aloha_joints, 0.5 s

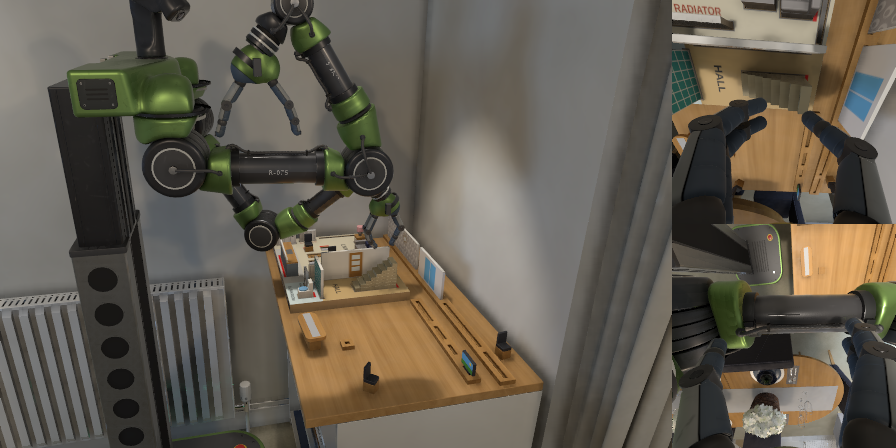R joints 5 80 131 3 109 -3, 243 -240 1440, 0 0 -100, 100 0 0, 126, tips 0 -75 146, 12 74 147, -12 74 147. L joints -17 26 104 -10 -92 -169, 617 78 1026, 0 1 -100, 100 -3 0, 38, tips 0 29 146, 12 -27 146, -12 -27 147. Torso joints 635. Base. Camera 168 -1235 1636, 21 90 -37, 97 -22 1
[-0.299, 0.457, 1.821, -0.180, -1.597, -2.941, 0.30, 0.000, 0.029, 0.146, 0.012, -0.027, 0.146, -0.012, -0.027, 0.147, 0.080, 1.405, 2.287, 0.054, 1.896, -0.044, 1.00, 0.000, -0.075, 0.146, 0.012, 0.074, 0.147, -0.012, 0.074, 0.147, 0.635, 0.000, 0.000, 0.000]

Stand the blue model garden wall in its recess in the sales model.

[-0.263, 0.614, 1.373, -0.233, -1.121, -2.885, 0.31, 0.000, 0.029, 0.146, 0.012, -0.027, 0.146, -0.012, -0.026, 0.147, 0.080, 1.406, 2.288, 0.054, 1.894, -0.044, 1.00, 0.000, -0.075, 0.146, 0.012, 0.074, 0.147, -0.012, 0.074, 0.147, 0.635, 0.000, 0.000, 0.000]
